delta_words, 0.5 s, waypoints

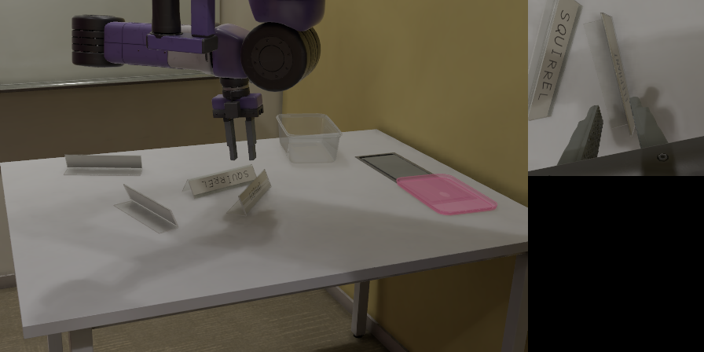R -37 521 1606, 12 99 -3, 95 -13 -30, 36. Camera 645, 1 34 94, 100 -3 0

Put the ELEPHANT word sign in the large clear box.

R right 5 down 54 near 22 tipaway 5 ccw 2 tipright 14
